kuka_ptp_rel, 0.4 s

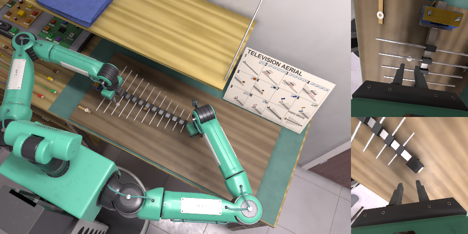R joints 88 70 -85 121 -88 93 -2, 475 -342 112, -1 1 -100, 80 -60 -1, 34. L joints 91 34 -91 119 -91 89 -4, 469 86 91, 1 0 -100, 100 0 1, 26. Torso joints 565. Base. Camera 7 -413 1343, 37 15 -92, 45 -89 4

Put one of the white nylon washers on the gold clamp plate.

R: PTP_REL {A1 -1.86, A2 10.58, A3 1.70, A4 -4.79, A5 -0.56, A6 0.04, A7 -24.70}
L: PTP_REL {A1 -0.37, A2 -0.21, A3 -0.22, A4 -0.31, A5 -0.38, A6 -0.20, A7 0.12}
